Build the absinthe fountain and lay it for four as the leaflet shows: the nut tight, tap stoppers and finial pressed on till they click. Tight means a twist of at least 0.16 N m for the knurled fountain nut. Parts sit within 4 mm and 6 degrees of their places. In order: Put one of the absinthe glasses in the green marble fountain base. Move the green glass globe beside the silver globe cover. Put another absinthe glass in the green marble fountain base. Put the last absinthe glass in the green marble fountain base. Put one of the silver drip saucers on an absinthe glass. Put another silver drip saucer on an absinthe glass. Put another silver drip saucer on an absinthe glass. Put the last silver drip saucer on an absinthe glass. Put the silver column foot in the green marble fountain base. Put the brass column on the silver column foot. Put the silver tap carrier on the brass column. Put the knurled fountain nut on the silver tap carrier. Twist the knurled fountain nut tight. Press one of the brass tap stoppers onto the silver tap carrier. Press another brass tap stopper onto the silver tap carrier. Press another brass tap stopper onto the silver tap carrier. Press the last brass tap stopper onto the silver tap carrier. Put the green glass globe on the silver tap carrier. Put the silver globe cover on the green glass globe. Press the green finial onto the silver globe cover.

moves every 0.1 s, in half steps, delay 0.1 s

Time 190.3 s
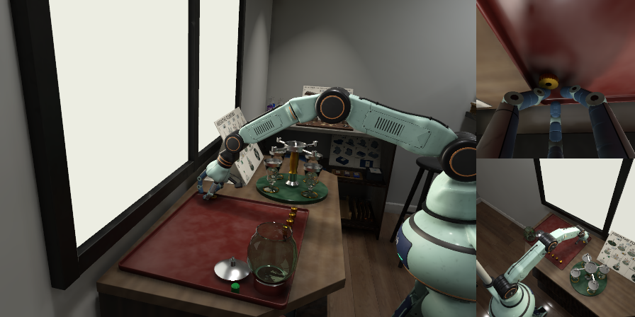C518 R475636547456588517426476437020t500482647i515509647m484509647e574540509

R553500476
R553500476
R545500482
R532498486
R514492494
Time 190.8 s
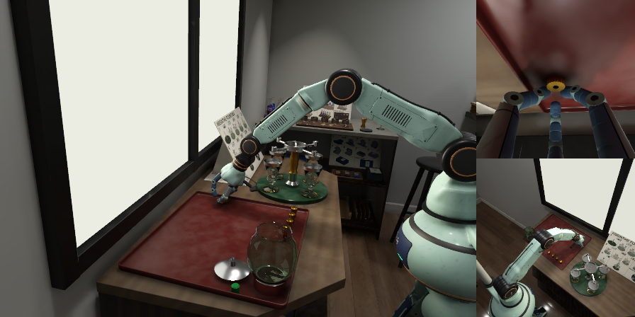C518 R488636541456588517426476437020t500482647i515509647m484509647e579526506

R500486500499500499500t500497500i503502500m498502500
R499480501497502497500
R504480498496506496500t500495500i505503500m495503500
R506486497490514490500t500495500i504502500
R506496497484522485500t500495500i505503500m495503500
